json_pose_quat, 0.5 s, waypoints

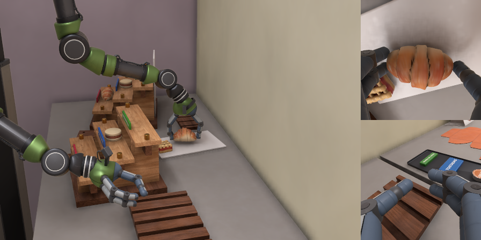R 461 -255 142, 87 -43 -26, -45 -90 0, 21, tips 0 -20 145, 12 18 147, -12 19 147. L 481 369 42, 0 0 -100, 99 13 0, 84, tips 0 52 145, 12 -49 147, -12 -50 147. Base. Camera 746 -1242 753, -16 92 -37, 99 17 0
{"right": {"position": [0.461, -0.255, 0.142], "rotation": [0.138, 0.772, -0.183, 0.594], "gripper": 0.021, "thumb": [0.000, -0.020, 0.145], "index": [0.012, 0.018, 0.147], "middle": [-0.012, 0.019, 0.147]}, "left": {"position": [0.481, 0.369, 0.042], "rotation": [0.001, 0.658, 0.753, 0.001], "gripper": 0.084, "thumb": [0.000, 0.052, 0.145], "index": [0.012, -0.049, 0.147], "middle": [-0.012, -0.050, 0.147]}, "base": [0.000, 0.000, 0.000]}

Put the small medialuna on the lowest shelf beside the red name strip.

{"right": {"rotation": [0.137, 0.771, -0.183, 0.594], "gripper": 0.020, "index": [0.012, 0.019, 0.146], "middle": [-0.012, 0.018, 0.147]}, "left": {"position": [0.470, 0.334, 0.124], "rotation": [0.001, 0.667, 0.745, 0.006], "gripper": 0.068, "thumb": [0.000, 0.048, 0.146], "index": [0.012, -0.047, 0.147], "middle": [-0.012, -0.047, 0.147]}}
